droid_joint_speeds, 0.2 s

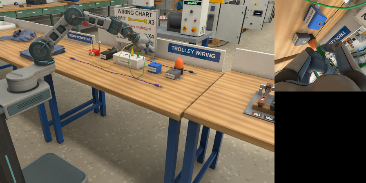R joints -8 56 41 75 -24 14 -15, 754 -370 1031, 75 -25 -61, 59 -16 79, 0, tips 0 22 127, 14 0 157, 0 -18 95, -14 0 157. Torso joints 595. Base. Camera -477 -1098 1468, 73 50 -46, 57 -82 0

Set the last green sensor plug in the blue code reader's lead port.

[0.23, -0.68, 0.54, -0.69, 0.32, 0.06, 0.22, 1.00, 0.000, 0.000, 0.000, 0.000, 0.000, 0.000, 0.000, 0.000, 0.000, 0.000, 0.000, 0.000, 0.000, 0.000, 0.000, 0.00]
